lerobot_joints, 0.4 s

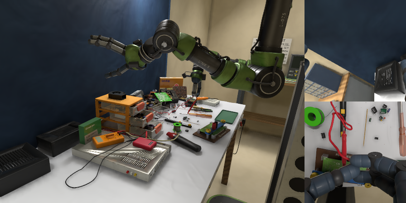R joints -13 -10 114 36 -97 104, 381 -95 181, 1 -7 -100, 10 -99 7, 0, tips 0 -3 128, 12 2 131, -12 3 130. L joints 35 -6 124 32 -75 7, 561 444 409, 93 35 -9, 12 -54 -83, 126, tips 0 75 145, 12 -74 147, -12 -74 147. Torso joints 747. Base. Camera 87 945 475, 46 -84 -30, -87 -49 3
{"right_j1.pos": -13.3, "right_j2.pos": -10.0, "right_j3.pos": 114.0, "right_j4.pos": 35.7, "right_j5.pos": -97.0, "right_j6.pos": 104.1, "right_grip.pos": 0, "right_thumb_x.pos": 0.0, "right_thumb_y.pos": -3.1, "right_thumb_z.pos": 127.8, "right_index_x.pos": 11.5, "right_index_y.pos": 2.2, "right_index_z.pos": 130.5, "right_middle_x.pos": -11.5, "right_middle_y.pos": 2.9, "right_middle_z.pos": 130.0, "left_j1.pos": 34.8, "left_j2.pos": -6.0, "left_j3.pos": 123.6, "left_j4.pos": 32.3, "left_j5.pos": -74.8, "left_j6.pos": 6.6, "left_grip.pos": 100, "left_thumb_x.pos": 0.0, "left_thumb_y.pos": 75.2, "left_thumb_z.pos": 145.4, "left_index_x.pos": 11.5, "left_index_y.pos": -74.1, "left_index_z.pos": 146.5, "left_middle_x.pos": -11.5, "left_middle_y.pos": -74.1, "left_middle_z.pos": 146.5, "t1.pos": 747.5, "forward.pos": 0.0, "left.pos": 0.0, "turn_left.pos": 0.0}

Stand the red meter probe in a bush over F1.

{"right_j1.pos": -20.5, "right_j2.pos": -17.4, "right_j3.pos": 122.9, "right_j4.pos": 37.5, "right_j5.pos": -105.2, "right_j6.pos": 96.1, "right_grip.pos": 0, "right_thumb_x.pos": 0.0, "right_thumb_y.pos": 7.8, "right_thumb_z.pos": 119.5, "right_index_x.pos": 11.5, "right_index_y.pos": -7.9, "right_index_z.pos": 124.1, "right_middle_x.pos": -11.5, "right_middle_y.pos": -6.4, "right_middle_z.pos": 124.3, "left_j1.pos": 34.8, "left_j2.pos": -6.0, "left_j3.pos": 123.6, "left_j4.pos": 32.3, "left_j5.pos": -74.8, "left_j6.pos": 6.6, "left_grip.pos": 100, "left_thumb_x.pos": 0.0, "left_thumb_y.pos": 75.2, "left_thumb_z.pos": 145.4, "left_index_x.pos": 11.5, "left_index_y.pos": -74.1, "left_index_z.pos": 146.5, "left_middle_x.pos": -11.5, "left_middle_y.pos": -74.1, "left_middle_z.pos": 146.5, "t1.pos": 747.5, "forward.pos": 0.0, "left.pos": 0.0, "turn_left.pos": 0.0}
